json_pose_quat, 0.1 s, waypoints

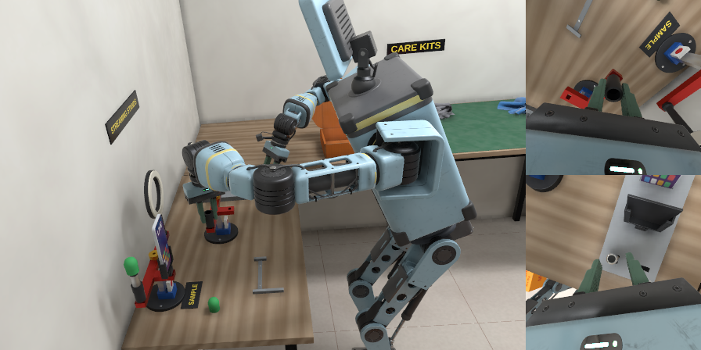R 408 -284 885, 40 22 -89, 50 -86 1, 44. L 579 137 978, 0 1 -100, 91 42 0, 27. Base. Camera 342 1261 1703, 5 -88 -47, -100 -1 -9
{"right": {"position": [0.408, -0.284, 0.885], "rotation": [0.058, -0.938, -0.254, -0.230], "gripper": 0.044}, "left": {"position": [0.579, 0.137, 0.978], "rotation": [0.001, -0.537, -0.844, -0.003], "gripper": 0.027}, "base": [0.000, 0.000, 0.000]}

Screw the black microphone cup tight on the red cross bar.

{"right": {"position": [0.408, -0.283, 0.885], "rotation": [0.056, -0.940, -0.249, -0.228]}, "left": {"position": [0.579, 0.139, 0.978], "rotation": [0.002, -0.716, -0.698, 0.001], "gripper": 0.000}}
